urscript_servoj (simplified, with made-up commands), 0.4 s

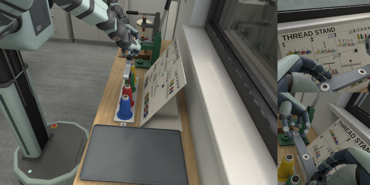R joints 130 20 34 107 1 -8 -27, 492 -3 1011, -21 32 -92, 81 58 1, 27, tips 20 22 105, 18 60 104, 6 63 106, -8 34 53. L joints 122 58 38 121 6 9 -22, 493 130 994, -1 -71 -70, -100 1 0, 22, tips 13 -23 105, 20 -57 105, 5 -57 105, -8 -34 55. Torso joints 755. Base. Camera 559 -788 1430, -1 78 -62, 100 6 7
right: servoj([2.2725, 0.3494, 0.5958, 1.8675, 0.0214, -0.1384, -0.4681])
right: rq_move(169)
right: set_thumb([0.020, 0.022, 0.105])
right: set_index([0.018, 0.060, 0.104])
right: set_middle([0.006, 0.063, 0.106])
right: set_ring([-0.008, 0.034, 0.053])
left: servoj([2.1286, 1.0093, 0.6552, 2.1145, 0.1028, 0.1584, -0.3894])
left: rq_move(185)
left: set_thumb([0.013, -0.023, 0.105])
left: set_index([0.020, -0.057, 0.105])
left: set_middle([0.005, -0.057, 0.105])
left: set_ring([-0.008, -0.034, 0.055])
set_torso([0.755])
set_base([0.000, 0.000, 0.0000])

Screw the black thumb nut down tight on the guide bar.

right: servoj([2.2703, 0.3443, 0.5961, 1.8646, 0.0242, -0.1382, -0.4662])
right: rq_move(123)
right: set_thumb([0.014, 0.012, 0.105])
right: set_index([0.019, 0.067, 0.105])
right: set_middle([0.005, 0.065, 0.105])
right: set_ring([-0.008, 0.035, 0.055])
left: servoj([2.1301, 1.0138, 0.6533, 2.1157, 0.1032, 0.1552, -0.3923])
left: rq_move(188)
left: set_thumb([0.013, -0.023, 0.104])
left: set_middle([0.005, -0.056, 0.105])
set_base([0.000, 0.000, 0.0003])
